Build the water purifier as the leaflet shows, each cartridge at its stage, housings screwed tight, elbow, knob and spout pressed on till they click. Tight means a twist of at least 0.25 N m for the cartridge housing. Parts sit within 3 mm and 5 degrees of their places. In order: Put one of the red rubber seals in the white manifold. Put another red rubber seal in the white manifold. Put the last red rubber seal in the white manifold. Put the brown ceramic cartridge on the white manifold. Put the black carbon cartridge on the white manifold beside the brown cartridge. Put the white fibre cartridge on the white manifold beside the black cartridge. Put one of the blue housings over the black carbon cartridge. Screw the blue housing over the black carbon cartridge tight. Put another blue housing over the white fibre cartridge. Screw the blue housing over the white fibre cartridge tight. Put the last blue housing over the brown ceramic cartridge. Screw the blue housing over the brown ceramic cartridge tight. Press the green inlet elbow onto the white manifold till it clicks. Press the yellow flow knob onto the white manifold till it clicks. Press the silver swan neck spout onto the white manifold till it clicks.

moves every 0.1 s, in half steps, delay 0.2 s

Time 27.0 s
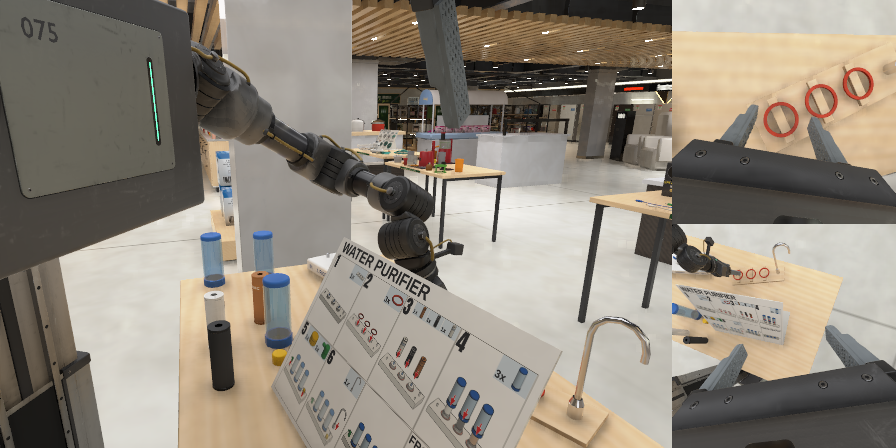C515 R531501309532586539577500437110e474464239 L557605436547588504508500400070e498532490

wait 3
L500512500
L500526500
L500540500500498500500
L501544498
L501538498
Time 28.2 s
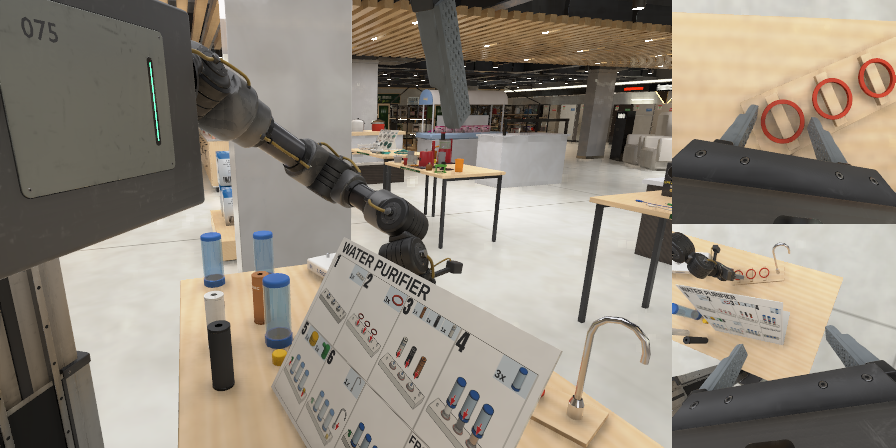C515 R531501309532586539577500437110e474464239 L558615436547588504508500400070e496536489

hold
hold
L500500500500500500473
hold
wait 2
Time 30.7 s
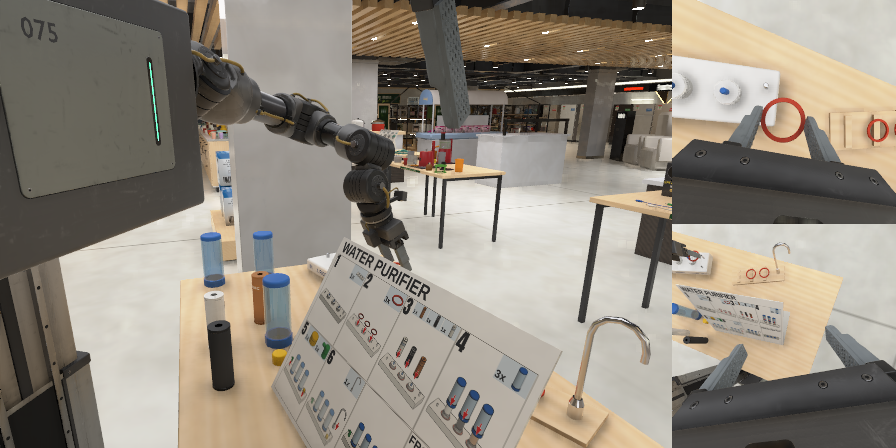C515 R531501309532586539578500437110e474464239 L535586481537591520548499412058e477502515

L440520620502468501500
L441532623503470499500
L441536623503470497500
L442538621503470497500
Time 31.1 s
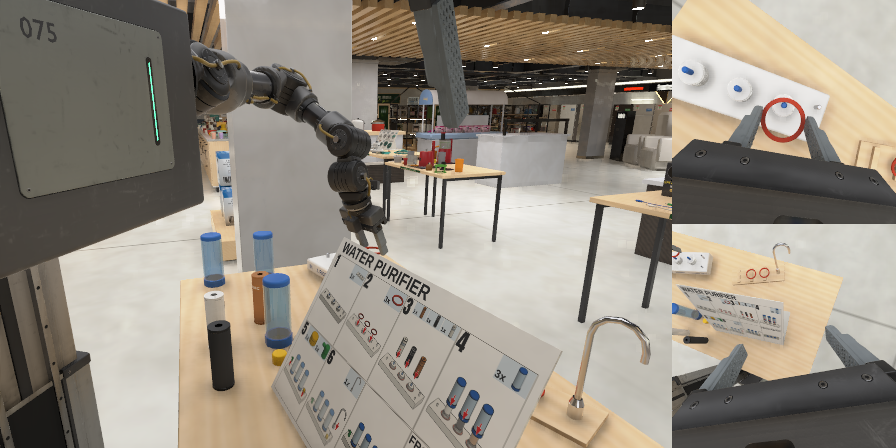C515 R531501309532586539578500437110e474464239 L523586505531591529567500426058e466484521

L441538618503470497500
L445536609503472497500
L454530593504476495500
L469520565503484497500
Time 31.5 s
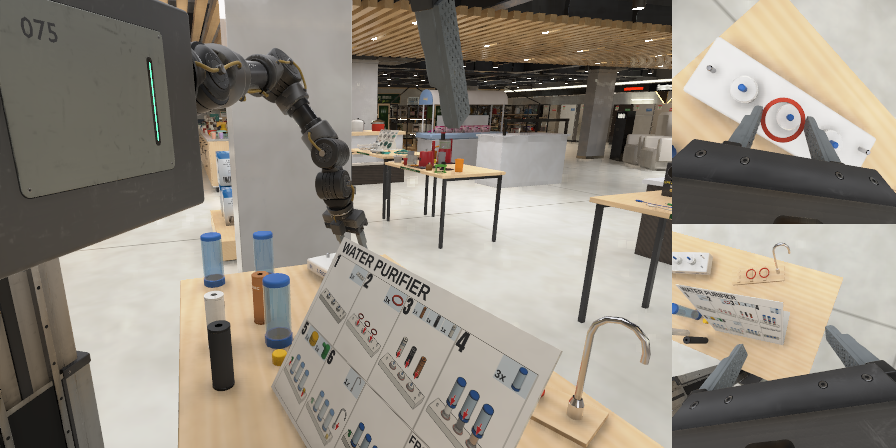C515 R531501309532586539578500437110e474464239 L512594530526589536581500442058e463477521

L478512540503490499500
L489506519501494498500
L495502507
hold
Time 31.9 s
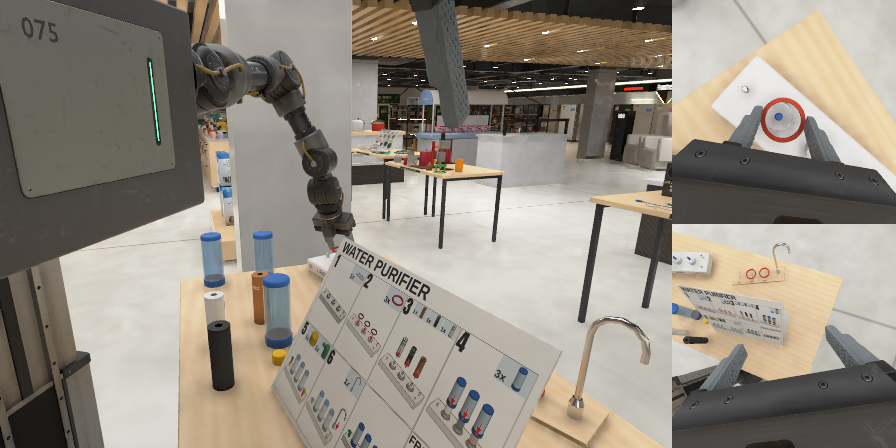C515 R531501309532586539578500437110e474464239 L504598545523588541588500452058e463478521

hold
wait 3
L501506498
L501516498501500503500
L501528498
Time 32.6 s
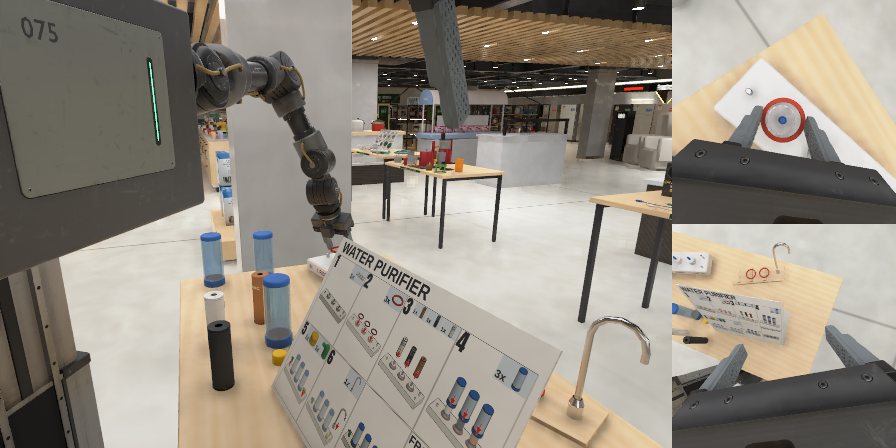C515 R531501309532586539578500437110e474464239 L504599546523588542589499453058e463479521

L501536498
L498536499
L498532499
L498522499
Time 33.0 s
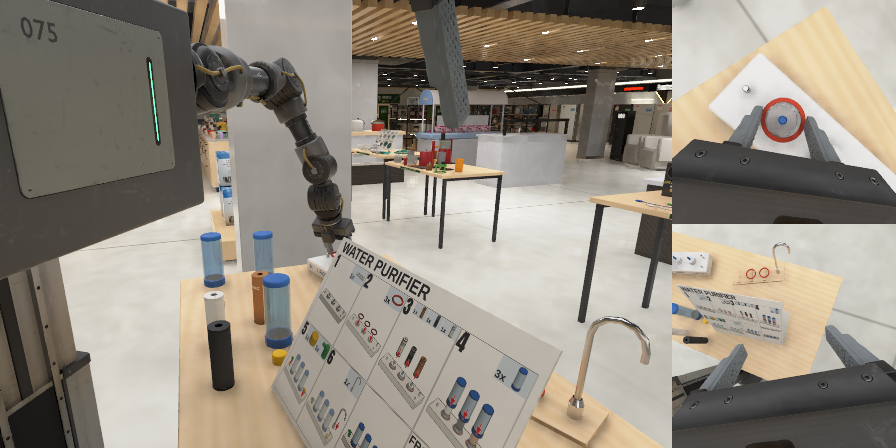C515 R531501309532586539578500437110e474464239 L504604545522588542589500454058e464483521

L500514500
L500504500
hold
hold
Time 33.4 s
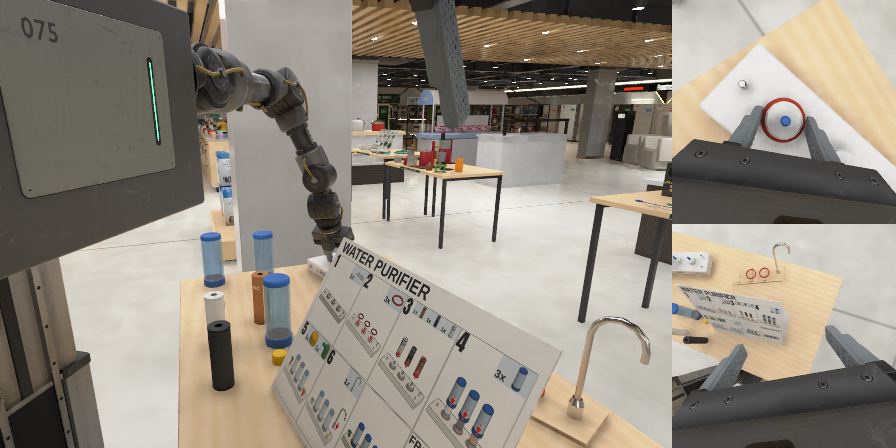C515 R531501309532586539578500437110e474464239 L504609546522588542589500453058e465488521

hold
L500500500500500500514
L500500500500500500512
hold
hold
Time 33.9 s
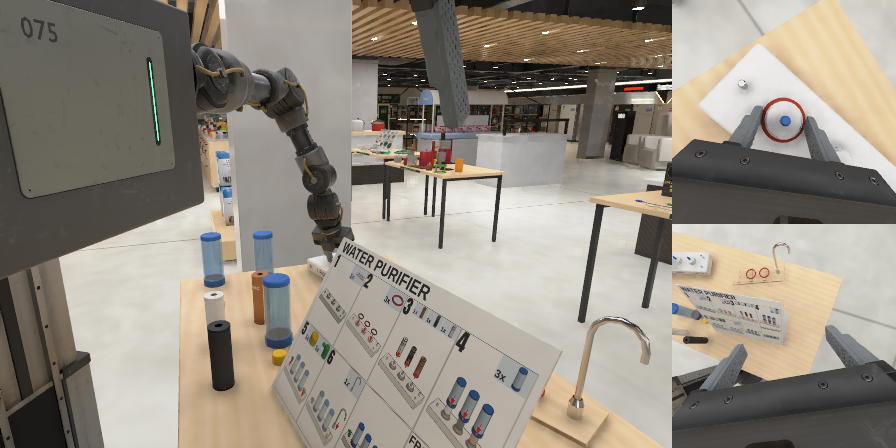C515 R531501309532586539577500437110e474464239 L504609545522588542589500454065e465488521

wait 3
L500492500
L501480498
L504464491499502502500
L510452483499506502500
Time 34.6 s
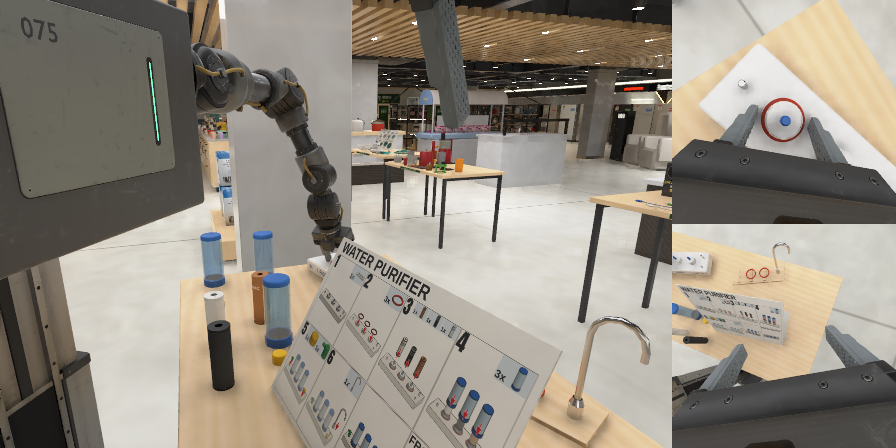C515 R531501309532586539577500437110e474464239 L504608545522588542589500453070e465487521

L521444461499510502500e484462502
L533440440499512502500
L548440416497518501500
L555448402497522503500
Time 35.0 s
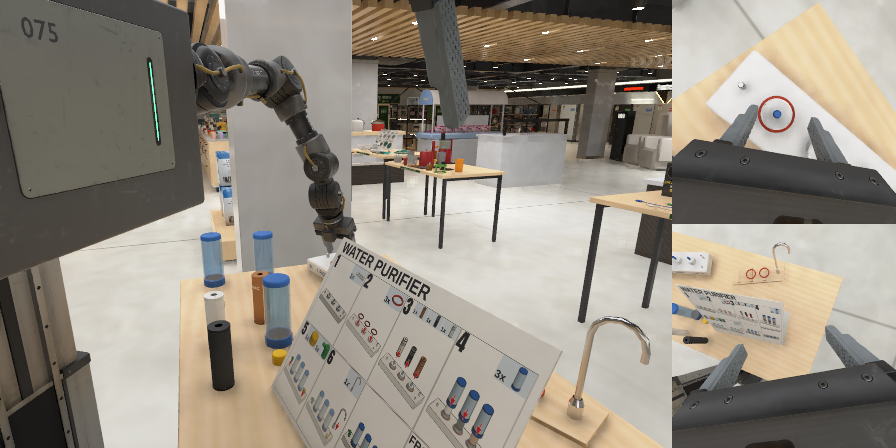C515 R531501309532586539577500437110e474464239 L506600542523588541587501450070e463480521

L564460390497524503500
L565474387497524501500
L566490385497524501500
L567504383497524501500
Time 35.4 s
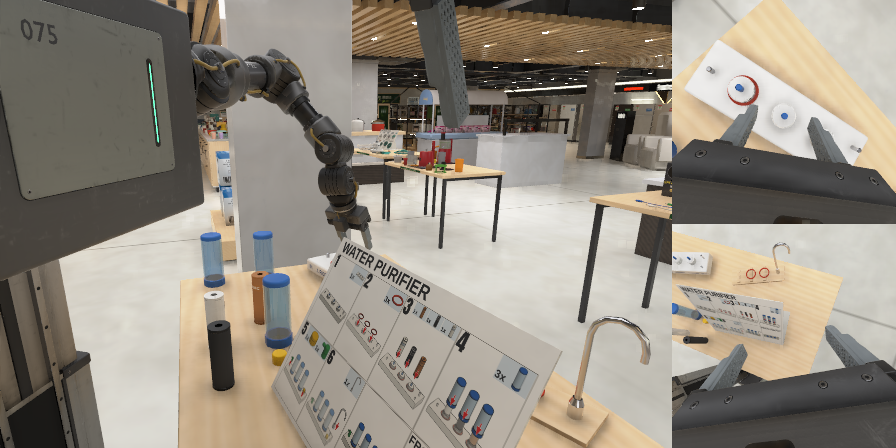C515 R531501309532586539577500437110e474464239 L517589523527589536579501438070e463479521

L567514383497524501500
L569520380498524499500
L566522381500524500500
L567522379500524500500
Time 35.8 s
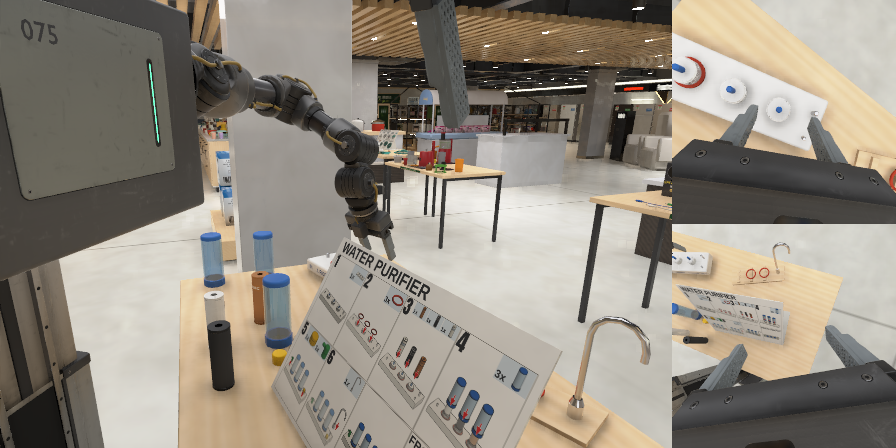C515 R531501309532586539577500437110e474464239 L530588499532590529567500426070e472494519

L566520381501524498500e576580437
L566520381499524497500e580552433
L566520381499524497500e582534429
L568520381499524497500e577534425
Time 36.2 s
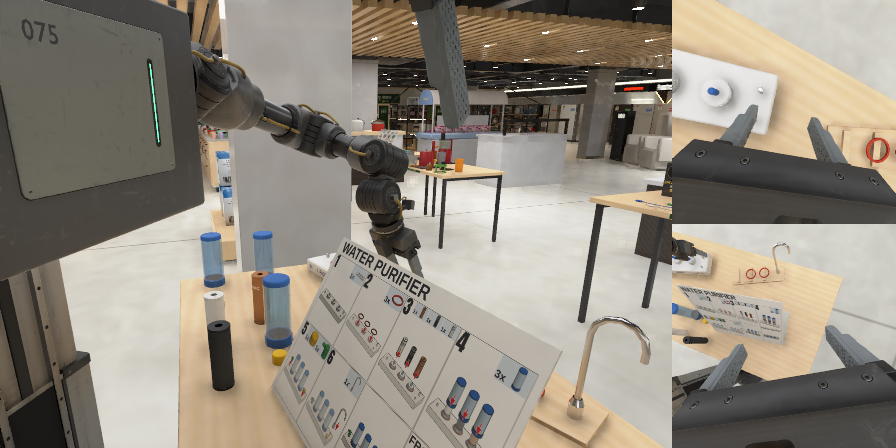C515 R531501309532586539577500437110e474464239 L544593475537590523553500415070e486514508

L566520381502524496500
L565520382502524496500
L566520381502524496500
L565520382501524494500
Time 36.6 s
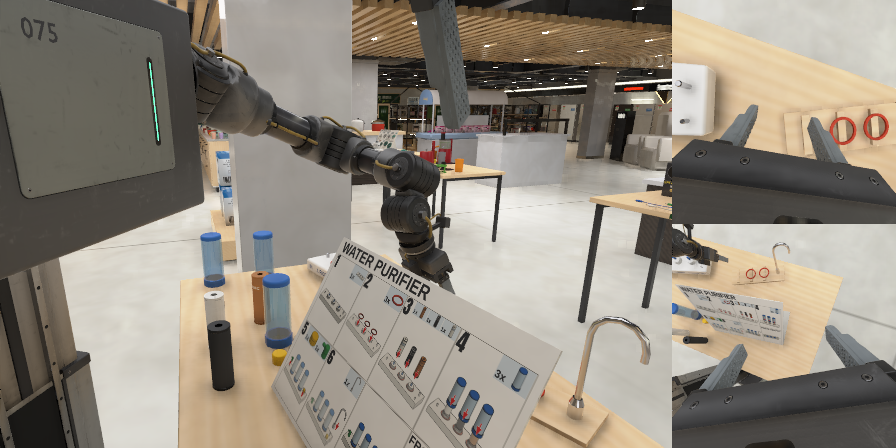C515 R531501309532586539577500437110e474464239 L558597451542590516538499408070e502521493

L564520380501524494500
L564518384502524495500
L557516396502520495500
L550514411501518494500
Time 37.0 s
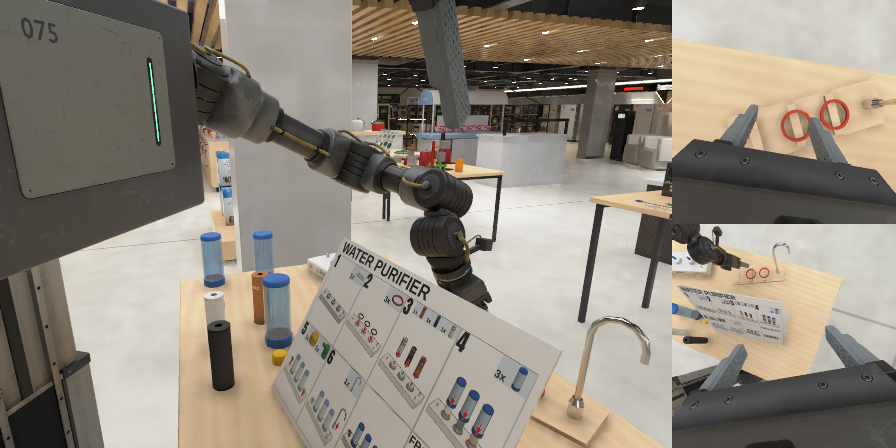C515 R531501309532586539577500437110e474464239 L571601426546588510522499402070e512529475

L535510437500514496500
L522506460500508496500
L510502483499504497500
hold
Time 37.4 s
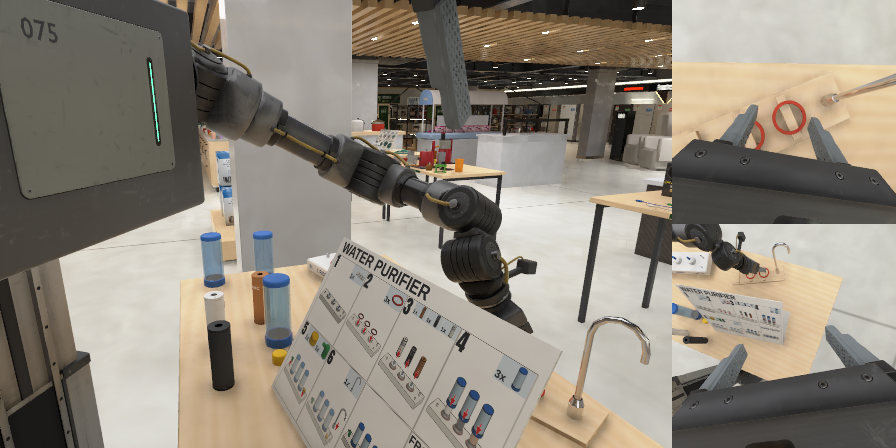C515 R531501309532586539577500437110e474464239 L582604408550587505509500400070e519531460

L500500500
L500500500500500500500
L500500500
hold
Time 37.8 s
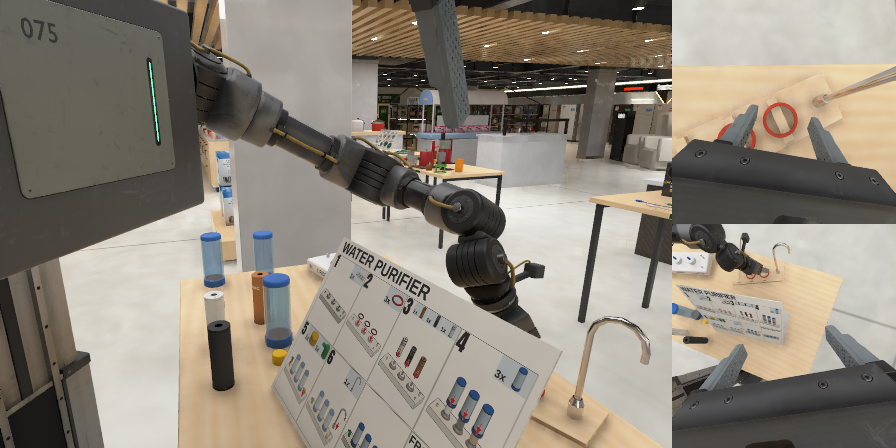C515 R531501309532586539578500437110e474464239 L583604405551586504507500400070e519531459

hold
L500512500
L500528500
L499542502
